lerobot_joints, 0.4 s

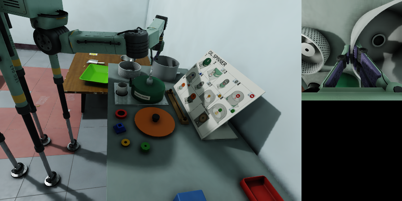R joints 8 99 -85 92 -81 94 -19, 650 338 85, 0 0 -100, 97 24 0, 6. Torso joints 581. Base. Camera 679 -647 505, 1 80 -59, 98 12 17
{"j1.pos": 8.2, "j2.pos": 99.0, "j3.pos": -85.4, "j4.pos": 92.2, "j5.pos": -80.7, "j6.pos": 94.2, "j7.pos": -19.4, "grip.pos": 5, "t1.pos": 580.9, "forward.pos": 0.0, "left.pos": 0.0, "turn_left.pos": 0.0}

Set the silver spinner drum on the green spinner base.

{"j1.pos": 8.1, "j2.pos": 100.0, "j3.pos": -84.5, "j4.pos": 91.7, "j5.pos": -79.7, "j6.pos": 95.1, "j7.pos": -19.6, "grip.pos": 0, "t1.pos": 581.0, "forward.pos": 0.0, "left.pos": -0.1, "turn_left.pos": 0.0}
